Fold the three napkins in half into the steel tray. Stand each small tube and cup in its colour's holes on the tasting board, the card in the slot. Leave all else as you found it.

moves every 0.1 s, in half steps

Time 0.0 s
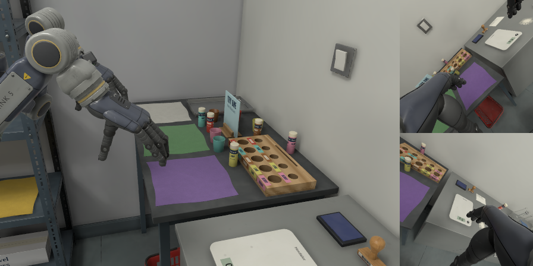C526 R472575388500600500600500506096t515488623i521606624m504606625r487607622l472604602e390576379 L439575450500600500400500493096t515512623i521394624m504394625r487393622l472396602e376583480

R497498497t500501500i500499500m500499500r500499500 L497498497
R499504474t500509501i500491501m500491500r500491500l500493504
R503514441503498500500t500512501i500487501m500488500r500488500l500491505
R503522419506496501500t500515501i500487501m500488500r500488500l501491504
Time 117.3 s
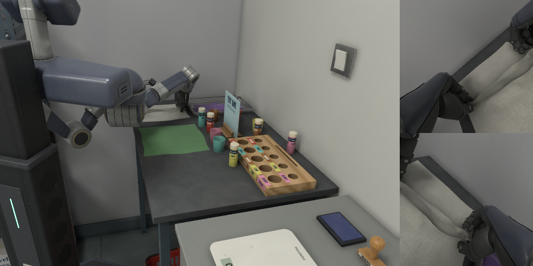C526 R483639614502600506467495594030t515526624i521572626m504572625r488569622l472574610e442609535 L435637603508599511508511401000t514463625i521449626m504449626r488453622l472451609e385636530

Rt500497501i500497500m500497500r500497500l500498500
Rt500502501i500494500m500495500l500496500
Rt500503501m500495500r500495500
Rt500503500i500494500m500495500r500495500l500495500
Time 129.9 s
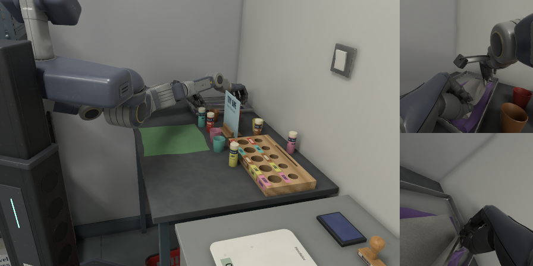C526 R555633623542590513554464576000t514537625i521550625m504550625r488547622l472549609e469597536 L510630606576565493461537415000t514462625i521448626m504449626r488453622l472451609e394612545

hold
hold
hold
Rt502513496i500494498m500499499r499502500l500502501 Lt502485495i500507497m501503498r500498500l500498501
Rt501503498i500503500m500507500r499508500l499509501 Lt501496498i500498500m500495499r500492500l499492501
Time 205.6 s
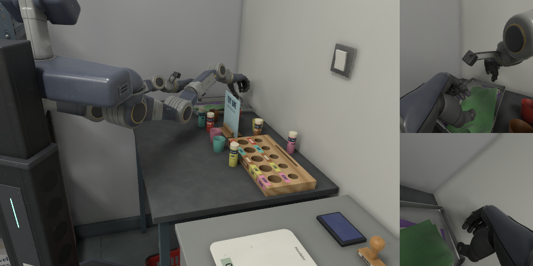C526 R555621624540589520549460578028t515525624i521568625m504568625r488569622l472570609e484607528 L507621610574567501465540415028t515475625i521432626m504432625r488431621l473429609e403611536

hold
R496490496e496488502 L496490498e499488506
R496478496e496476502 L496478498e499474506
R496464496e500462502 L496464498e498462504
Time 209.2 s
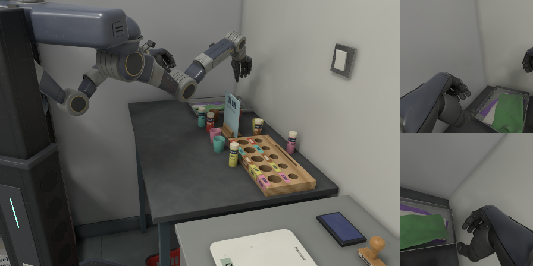C526 R549595602510598515529483594028t515525624i521568625m504568625r488569622l472570609e488581521 L471588608561577520472544415028t515475625i521432626m504432625r488431621l473429609e387602526

R494526470493484509500 L442514471502488514500
R496526470491486509500 L442516471502488516500
R497526472491486509500 L442516471502488516500
R497524472493484509500 L442516471502488516500
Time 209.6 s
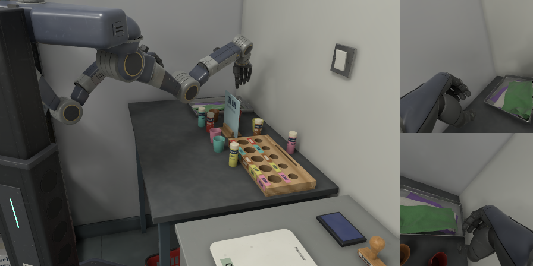C526 R548601596501600510519490598028t515525624i521568625m504568625r488569622l472570609e491581519 L458592602550583527476543413028t515475625i521432626m504432625r488431621l473429609e382608520

R495524472493484509500 L444516470502488516500
R495524472493484509500 L444516470502488516500
R495524472493484509500 L444516470502488516500
R497524472491486507500 L444516470502490516500
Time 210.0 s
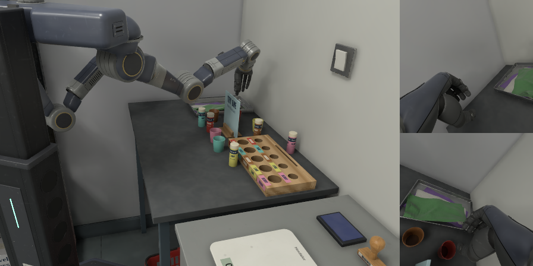C526 R547607590494600504507497600028t515525624i521568625m504568625r488569622l472570609e494580517 L446596596537587532479542412028t515475625i521432626m504432625r488431621l473429609e377613515

R496516480495490505500 L459512479501492512500
R497504490
L496500498
R498498498
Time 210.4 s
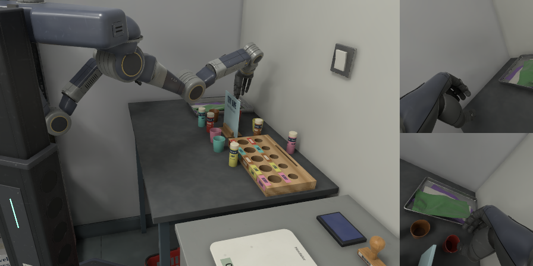C526 R547610587491600501503499600028t515525624i521568625m504568625r488569622l472570609e495580516 L440597594531589534480541411028t515475625i521432626m504432625r488431621l473429609e375614512

hold
R496498498500500500500
hold
L500500500
R498496498
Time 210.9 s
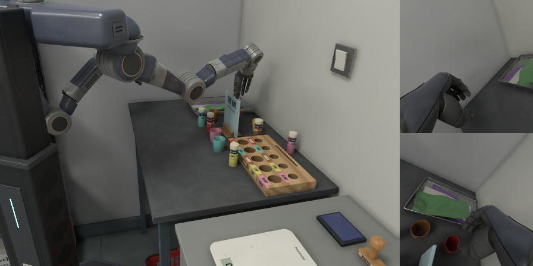C526 R547610587491600501503499600028t515525624i521568625m504568625r488569622l472570609e495580516 L441598594531589534480541411028t515475625i521432626m504432625r488431621l473429609e375614513

hold
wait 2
Rt500498501i500503501m500501500
Rt500489502i501514503m500508502r500492496l501498499
Rt500476501i502523502m501521502r501479482l504483493
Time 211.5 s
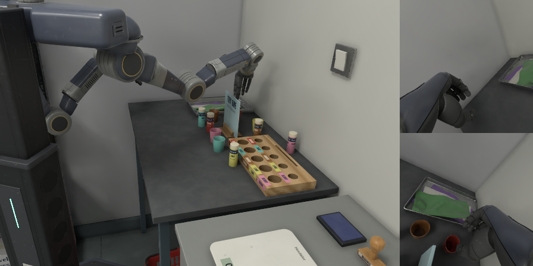C526 R547610587491600501503499600043t515518626i521578628m504574626r488563619l473568608e495579516 L441598594531589534480541411028t515475625i521432626m504432625r488431621l473429609e375614513

Rt500469498i502530498m502531500r502472462l506471477
Rt500475497i502521497m502528498r502481456l505474461
Ri501513497r501495467l501487462
Rr500500487l500499477
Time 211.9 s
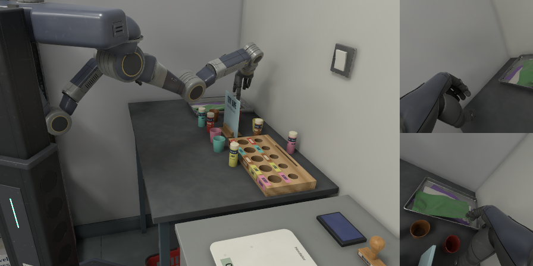C526 R547610587491600501503499600096t515488623i524605625m506605625r490540570l478538565e495579516 L441598594531589534480541411028t515475625i521432626m504432625r488431621l473429609e375614513

Rr500500497l500501492
Rt500504501i500499500m500498500r500501497l501501497
R498508498t500515501i500490501m500489500
R498522496t500516501i500486501m500488500
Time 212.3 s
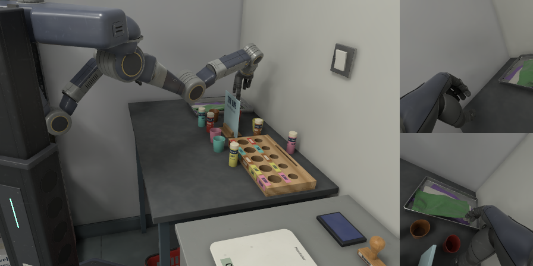C526 R547611587491600501503499600085t515498624i524598625m506599625r490540567l479539560e495580516 L441598594531589534480541411028t515475625i521432626m504432625r488431621l473429609e375614513

R498530496t500512500i500487500m500488500
R500532498500500498500i500490500m500489500
R498532498t500504500i500495500m500495500
R498530498498500498500t500503500i500499500m501500500
